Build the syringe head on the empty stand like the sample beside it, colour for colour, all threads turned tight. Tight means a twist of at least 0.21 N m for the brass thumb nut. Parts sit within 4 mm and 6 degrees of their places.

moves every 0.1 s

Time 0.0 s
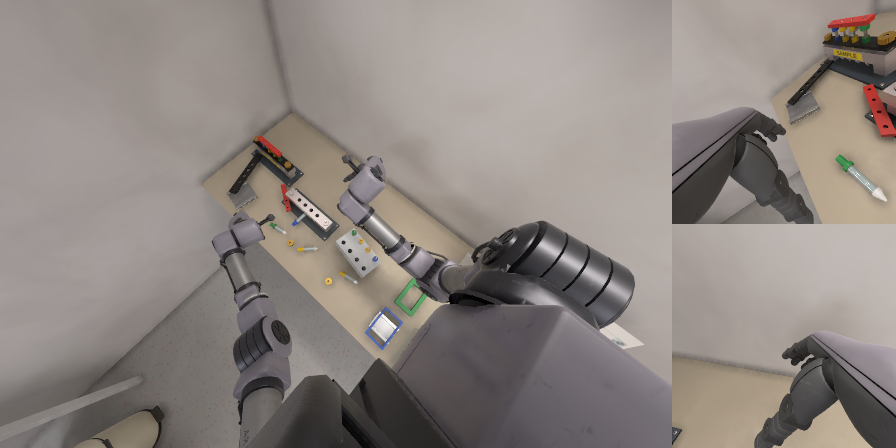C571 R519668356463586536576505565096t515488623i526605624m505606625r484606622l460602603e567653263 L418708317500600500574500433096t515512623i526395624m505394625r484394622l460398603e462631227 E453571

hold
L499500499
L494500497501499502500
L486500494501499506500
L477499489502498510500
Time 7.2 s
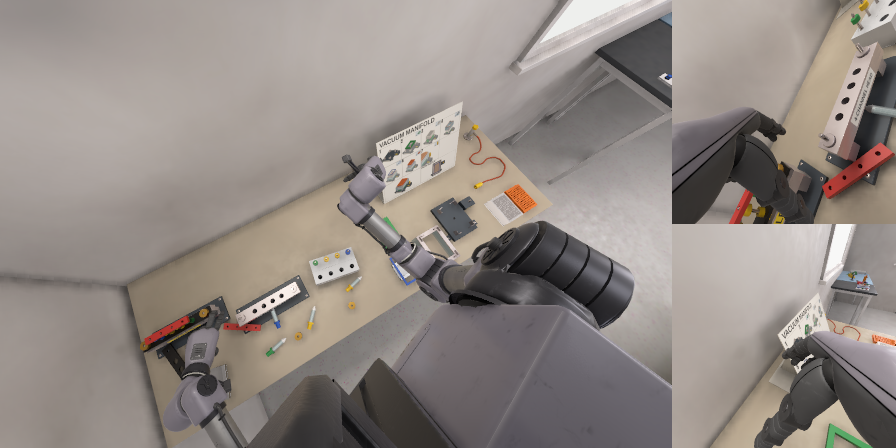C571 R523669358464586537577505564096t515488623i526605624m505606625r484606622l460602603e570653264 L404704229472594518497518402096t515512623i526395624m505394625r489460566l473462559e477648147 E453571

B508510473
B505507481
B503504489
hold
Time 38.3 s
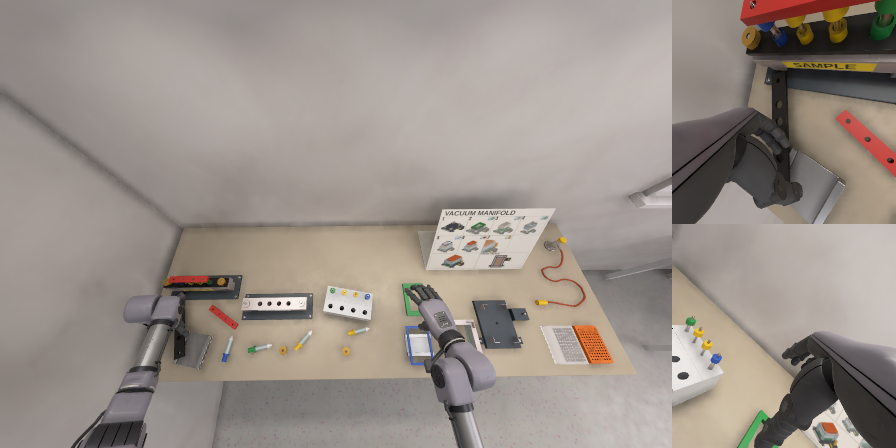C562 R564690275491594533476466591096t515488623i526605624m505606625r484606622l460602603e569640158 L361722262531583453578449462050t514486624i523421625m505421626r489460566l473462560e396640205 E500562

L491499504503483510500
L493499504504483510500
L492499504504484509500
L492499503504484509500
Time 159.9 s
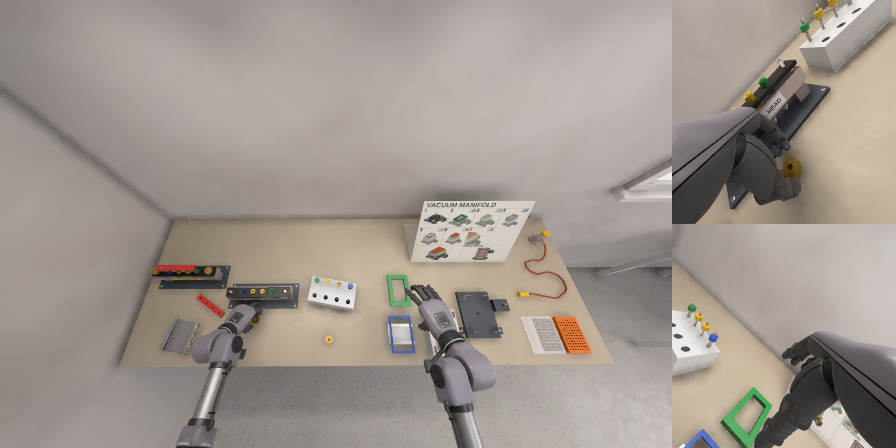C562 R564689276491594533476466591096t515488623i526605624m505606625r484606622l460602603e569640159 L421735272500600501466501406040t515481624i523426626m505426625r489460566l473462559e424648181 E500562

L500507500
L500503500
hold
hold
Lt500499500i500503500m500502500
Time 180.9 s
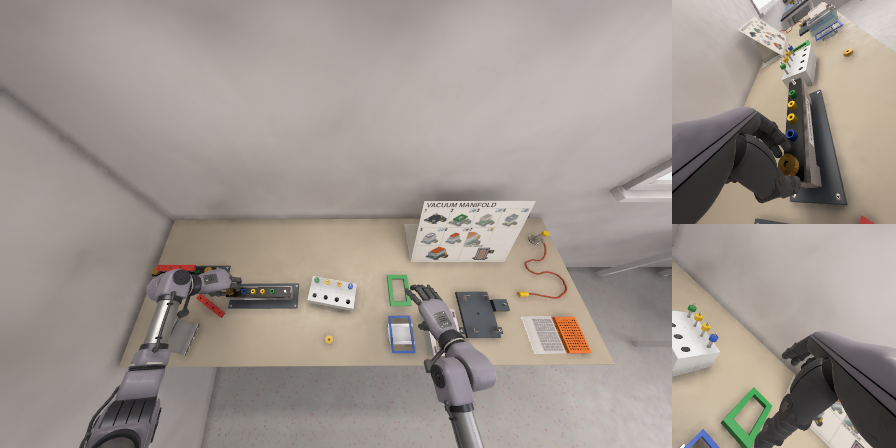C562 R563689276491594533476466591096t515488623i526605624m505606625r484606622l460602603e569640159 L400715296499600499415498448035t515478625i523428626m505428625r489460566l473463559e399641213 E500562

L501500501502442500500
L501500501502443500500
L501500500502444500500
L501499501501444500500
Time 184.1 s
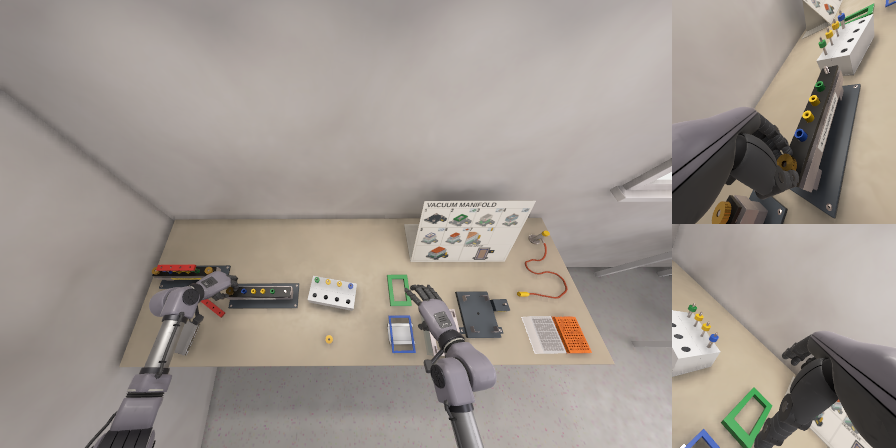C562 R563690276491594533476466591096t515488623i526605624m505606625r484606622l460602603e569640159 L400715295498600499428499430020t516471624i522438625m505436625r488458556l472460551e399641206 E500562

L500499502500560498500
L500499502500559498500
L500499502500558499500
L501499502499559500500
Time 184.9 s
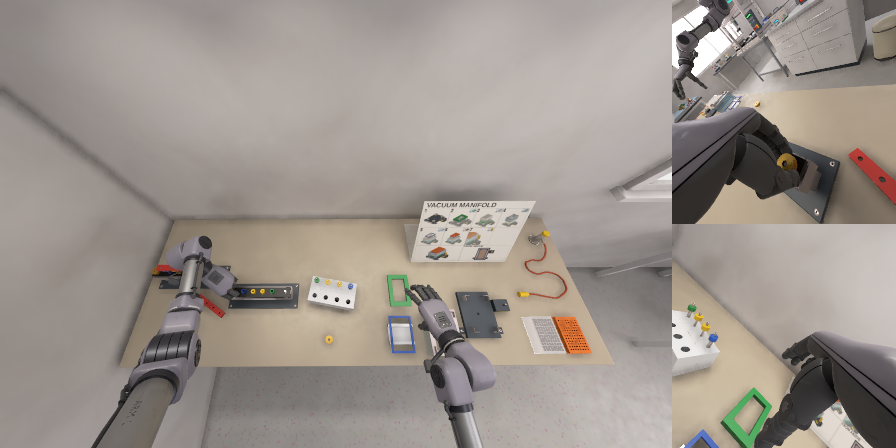C562 R563689276491594533476466591096t515488623i526605624m505606625r484606622l460602603e569640159 L400715295500600501419500559022t517472624i522436626m505435625r488458556l472460551e413638246 E500562

Lt499500500
Lt499500500i500499500m500498500
L501500501t499501500i500498500m500497500
Lt499505500i501493500m500494500r500501502l500501502
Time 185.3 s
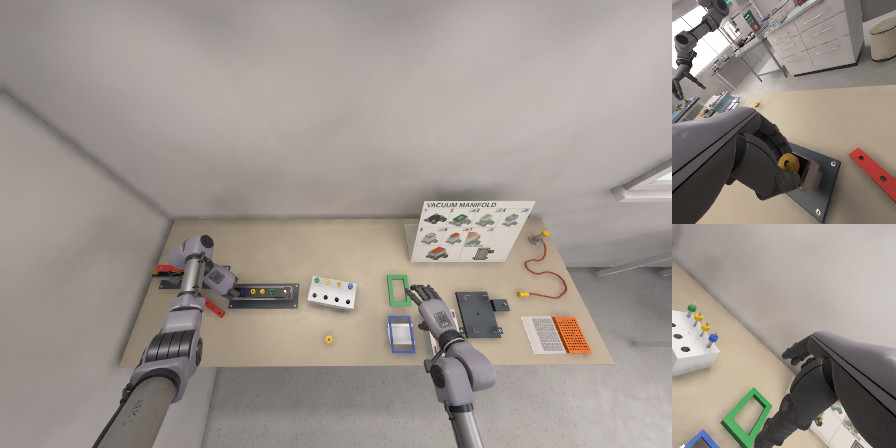C562 R563689276491594533476466591096t515488623i526605624m505606625r484606622l460602603e569640159 L400715296500600500419500559026t517474625i522434626m505434625r488458556l472460551e414638246 E500562

Lt499506499r500501505l500501504
Lt499504499r500501505l500501504
Lt499501500r500501506l500501505
Lr500501505l500501504
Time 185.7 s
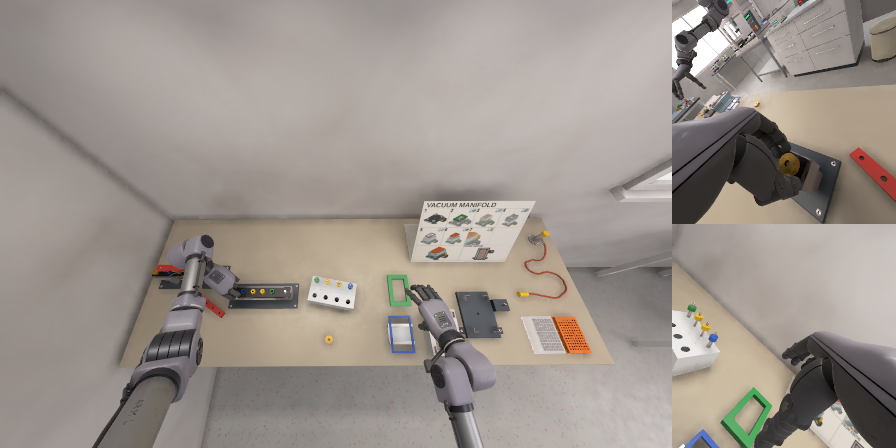C562 R564689276491594533476466591096t515488623i526605624m505606625r484606622l460602603e569640159 L400715296500600500419500559036t515479624i523428626m505429625r489459562l473462555e414638246 E500562

Lt500499500r500501504l500501504
Lt500499500
Lr500500501
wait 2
L500500500500477500500
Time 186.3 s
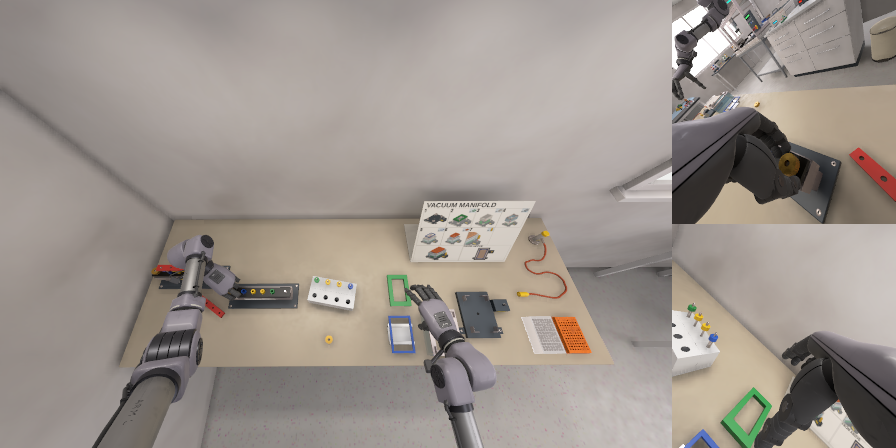C562 R564689276491594533476466591096t515488623i526605624m505606625r484606622l460602603e569640159 L400715296500600500419500559035t515478624i523428626m505429625r489460566l473463559e414638246 E500562

L500500500500454500500
L498500498500443500500
L501500500501442499500
L502500500501442499500
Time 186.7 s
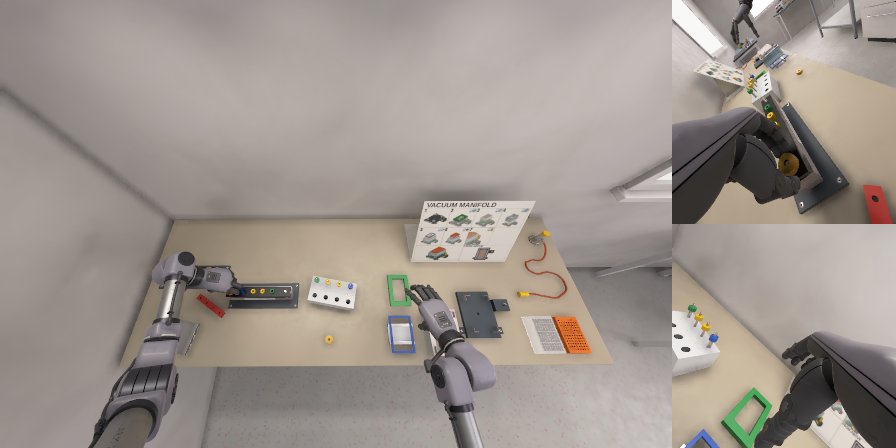C562 R564689276491594533476466591096t515488623i526605624m505606625r484606622l460602603e569640159 L400715296499600500400499492035t515478624i523428626m505429625r489460566l473463559e402641227 E500562

L501500500501441499500
L501500500501440499500
L501500500501442499500
L501500500502443500500
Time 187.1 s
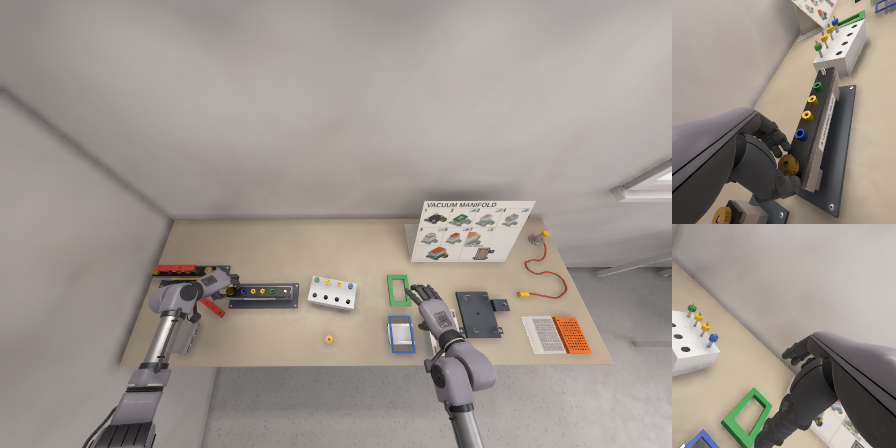C562 R563689276491594533476466591096t515488623i526605624m505606625r484606622l460602603e569640159 L400715296500600498440498420035t515478624i523428626m505429625r489460566l473463559e400642204 E500562

L501499501502444500500
L501499501502444500500
L501499501501444501500
L501500501501443501500
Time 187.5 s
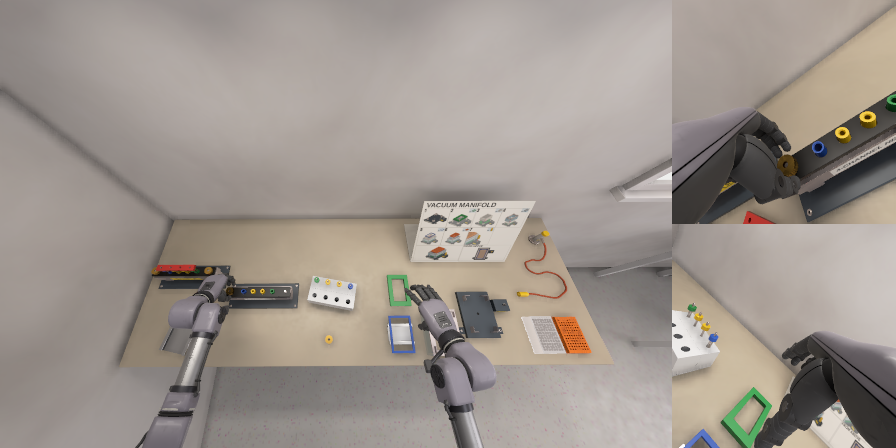C562 R563689276491594533476466591096t515488623i526605624m505606625r484606622l460602603e569640159 L400715296501600499514499401035t515478624i523428626m505429625r489460566l473463559e415648194 E500562

L500500501501441501500
L500500501500442501500
L500499501500442502500t500499500i500503500m500501500
L500499501500442502500t500496500i499506499m500504500
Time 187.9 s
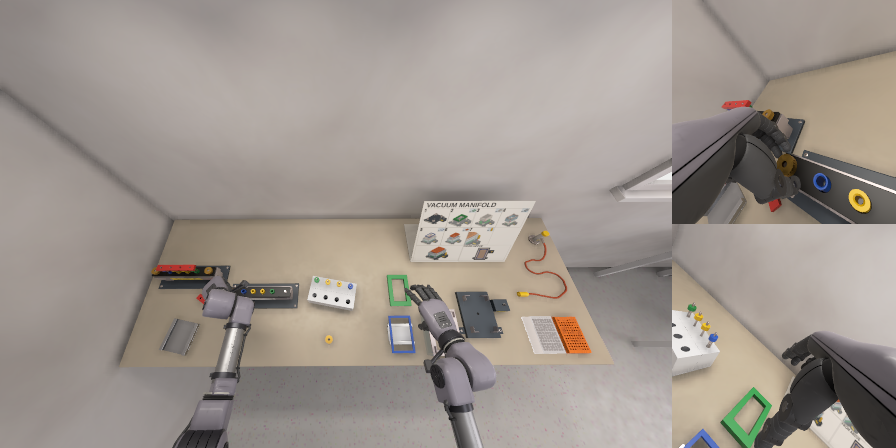C562 R564689276491594533476466591096t515488623i526605624m505606625r484606622l460602603e569640159 L400715296501600500583499444035t515478624i523428626m505429625r489460566l473463559e433653202 E500562

L500499501500440501500t500495500i499507499m500505500
L499499501499442501500i499506500m500505500
L499499500499443501500t500496500m500505500
L500499500499461501500t500496500i500504500m500505500
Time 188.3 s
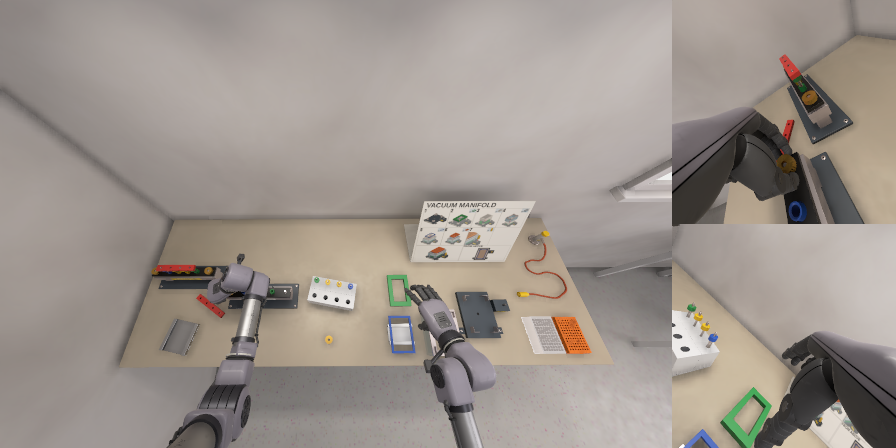C562 R564689276491594533476466591096t515488623i526605624m505606625r484606622l460602603e569640159 L400715296501600501597499522024t515473624i522435626m505434625r489460566l473463559e440652222 E500562

L501500499499481501500t500496500i500501500m500500499
L501501499499496500500t501494499i500504499m500504498
L501501499499501500500t501487496i499508498m500508497r500500497l500500498
L500501499499519500500t502480493i499512496m500512495
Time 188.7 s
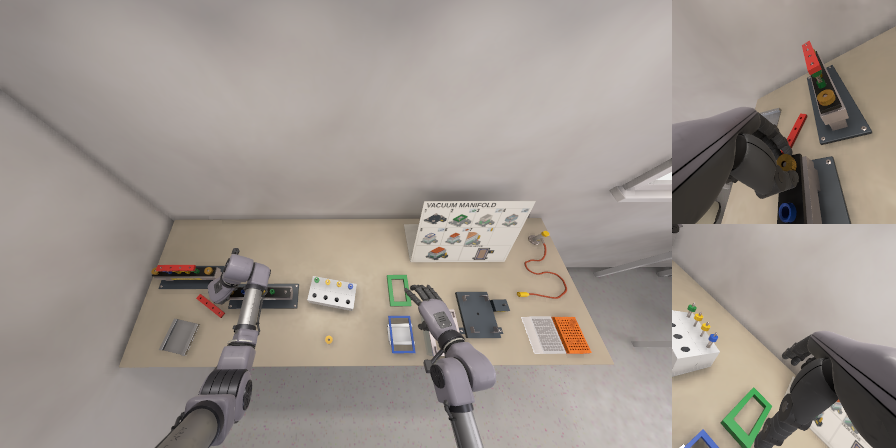C562 R563689276491594533476466591096t515488623i526605624m505606625r484606622l460602603e569640159 L399715296500600500593500537021t515471624i522436626m505434625r489460565l473463559e440651227 E500562

L501501499500541500500t501486495i499509497m500509496r500500497l500500497
L501500499500554500500t501486496m500509497r500500497
L501500499500558500500t500483495i499509497m500509497l500500498
L501500499500559500500t500481494i499510497m500510497r500500497l500500498
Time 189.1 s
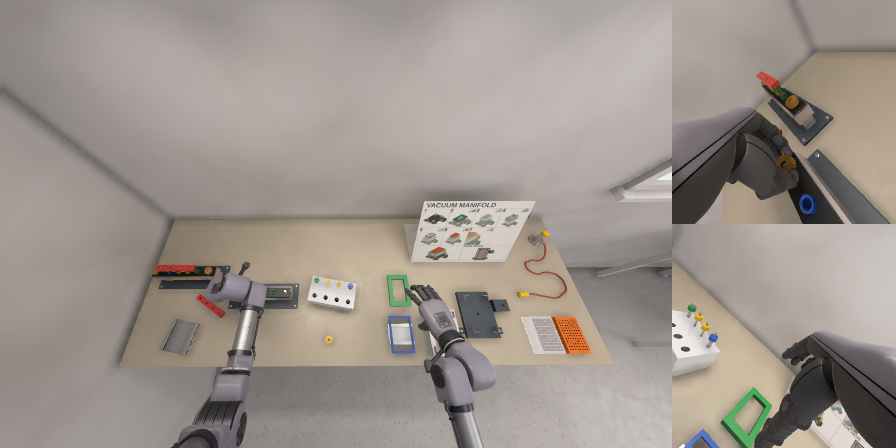C562 R564689276491594533476466591096t515488623i526605624m505606625r484606622l460602603e569640159 L400715297500600499596500472019t516471624i522438625m505436625r489460561l473463556e437654210 E500562

L500500499501560500500r500499497l500500498
L500500499501559499500l500499498
L500500500501559499500m500509496r500499497l500499498
L499500500501558500500
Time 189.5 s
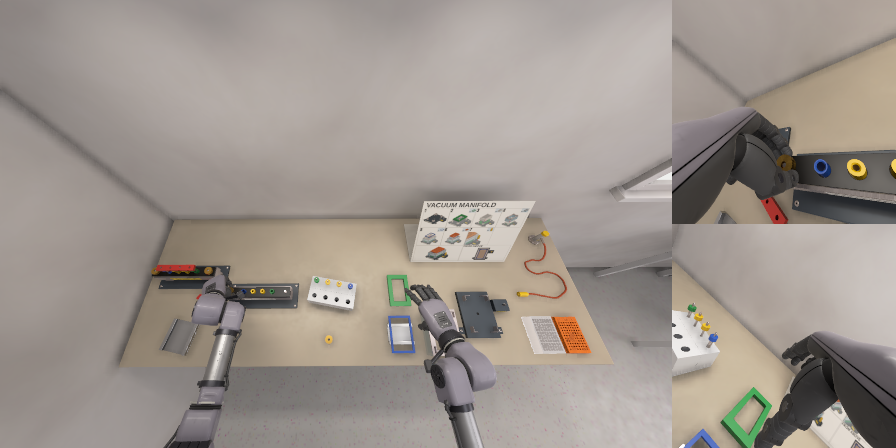C562 R564689276491594533476466591096t515488623i526605624m505606625r484606622l460602603e569640159 L400715296500600499542499409019t516471624i522438625m505436625r488459558l473462553e423651196 E500562

L499499500501556500500r500499498l500499498
L499499500500557499500
L499499501500557499500
L499499501500557499500
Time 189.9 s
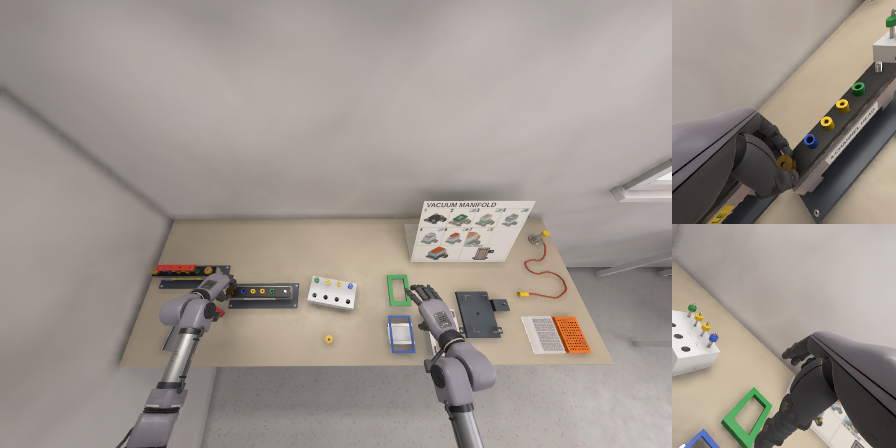C562 R563689276491594533476466591096t515488623i526605624m505606625r484606622l460602603e569640159 L401715296499600499465499406019t516471624i522438625m505437624r488458556l472461551e405644198 E500562

L499499501501558499500t499480493m500508497r500499500l500499499
L499499502501559499500
L499499502500559499500
L499499503500559499500
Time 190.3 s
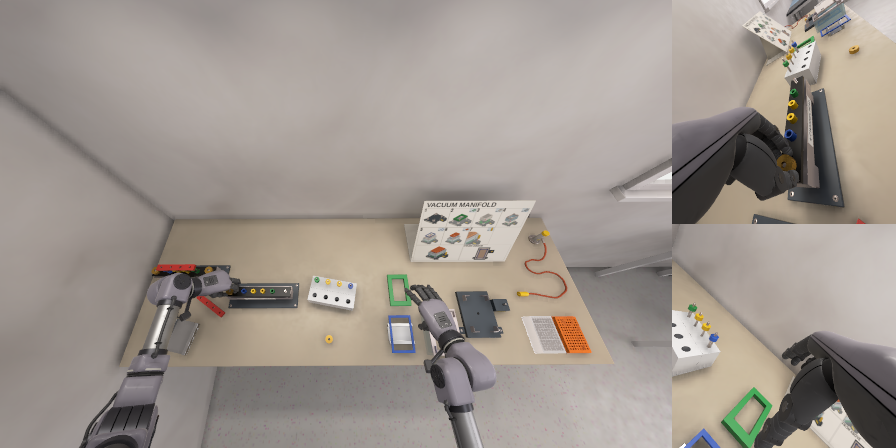C562 R563690276491594533476466591096t515488623i526605624m505606625r484606622l460602603e569640159 L400715295499600500408499462019t516471624i522438625m505436625r488457556l472460551e399641216 E500562

L499499503500559499500
L500499504499559499500
L501499504499558500500t498482494
L502498504499544500500t499491498i500505499m500504499
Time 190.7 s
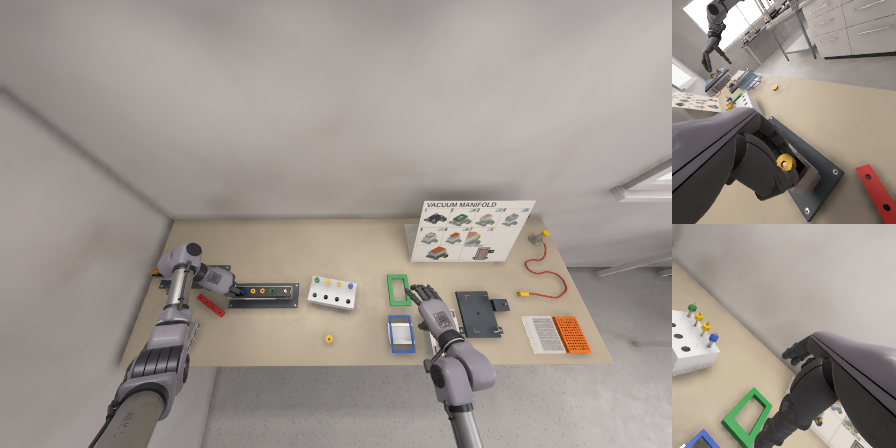C562 R563690276491594533476466591096t515488623i526605624m505606625r484606622l460602603e569640159 L399715295500600500409500542019t516471624i522437625m505436625r488457556l472460551e410639241 E500562

L503498503499524500500t500501500i500501500m500501500
L503499503500507500500i500499500m500499500
Lt499500500
Lt499500500i500499500m500499500
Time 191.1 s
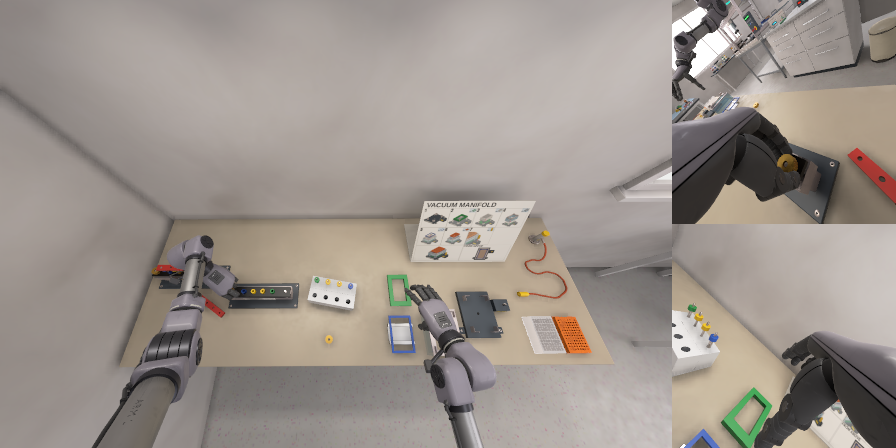C562 R563689276491594533476466591096t515488623i526605624m505606625r484606622l460602603e569640159 L400715295500600500420500560023t517474624i522436626m505435625r488457556l472460551e414638246 E500562

Lt499500500i500499500m500498500
Lt499504499i501495499m500495500r500501501l500500501
Lt498505499i501492499m500494500r500502505l500501504
Lt498505500i501494500r500503506
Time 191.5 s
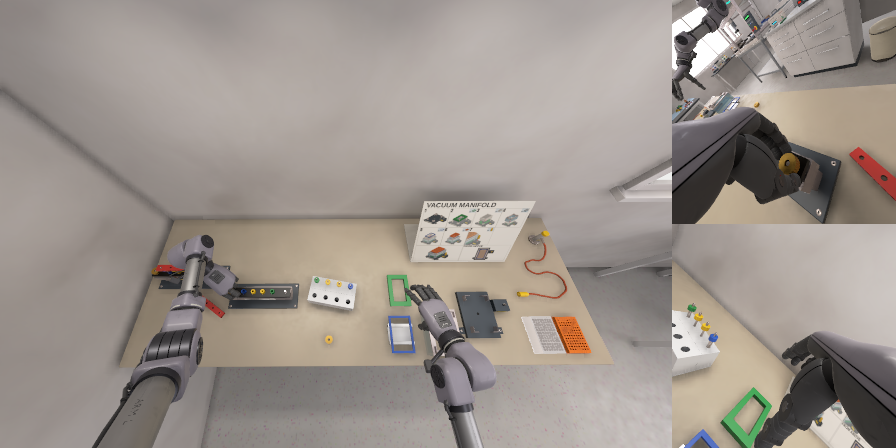C562 R564689276491594533476466591096t515488623i526605624m505606625r484606622l460602603e569640159 L400715296500600500420500560032t516477624i522431625m505430625r488458557l472460552e414637247 E500562

Lt499502500r500502506l500501504
Lt500500501r500501505l500501504
Lr500500504l500501504
Ll500501503
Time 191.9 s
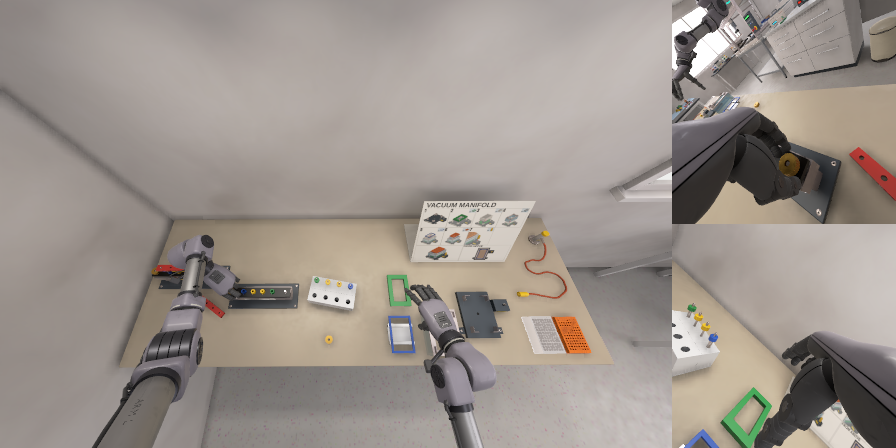C562 R564689276491594533476466591096t515488623i526605624m505606625r484606622l460602603e569640159 L400715296500600500420500560036t515479624i523428625m505428625r489460565l473462557e414637247 E500562

Lt500499500l500501502
hold
L500500500500486500500
L500500500500463500500
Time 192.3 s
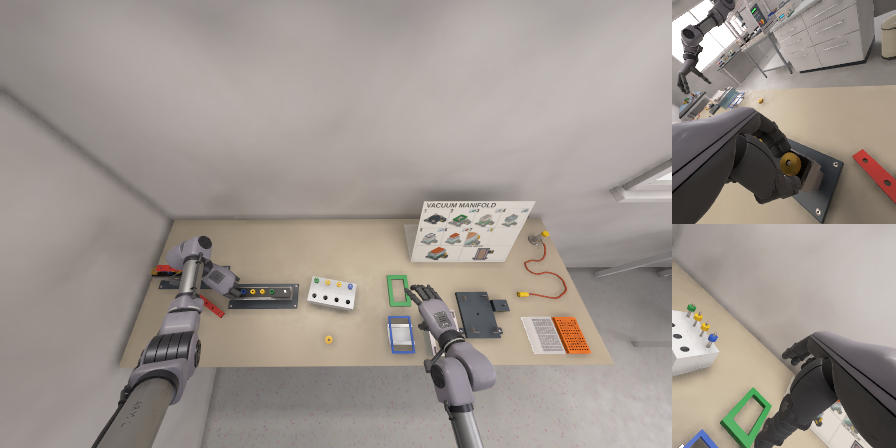C562 R564689276491594533476466591096t515488623i526605624m505606625r484606622l460602603e569640159 L400715296500600500412500548035t515478624i523428625m505428625r489460566l473463559e413638245 E500562

L499500499500447500500
L500500499500443500500
L501500500500441499500
L501500500501440499500
